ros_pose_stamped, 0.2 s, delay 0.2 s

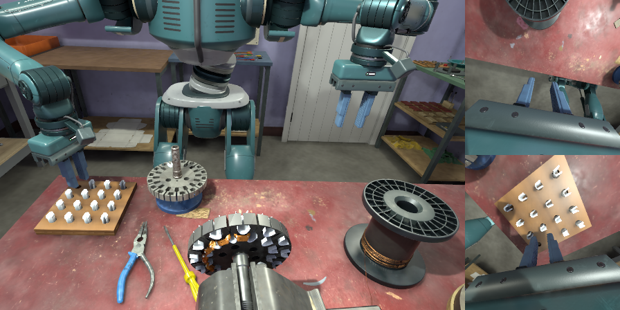R 379 -249 65, 0 0 -100, 95 -32 0, 20. L 332 340 206, -1 1 -100, 0 -100 -1, 33. Base. Camera 844 77 432, -85 3 -53, 0 100 4
right_pose: {position: {x: 0.3788, y: -0.2494, z: 0.0648}, orientation: {x: -0.811, y: -0.585, z: 0.002, w: 0.001}}
right_gripper: {position: 0.0199}
left_pose: {position: {x: 0.3320, y: 0.3405, z: 0.2062}, orientation: {x: -1.000, y: 0.001, z: 0.005, w: 0.004}}
left_gripper: {position: 0.0330}
base: {forward: 0.0000, left: 0.0000, turn_left: 0.000}

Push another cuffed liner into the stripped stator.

right_pose: {position: {x: 0.3869, y: -0.2752, z: 0.0583}, orientation: {x: -0.705, y: -0.709, z: 0.001, w: -0.001}}
left_pose: {position: {x: 0.3321, y: 0.3405, z: 0.2059}, orientation: {x: -1.000, y: 0.001, z: 0.005, w: 0.004}}
base: {forward: -0.0001, left: 0.0001, turn_left: 0.000}
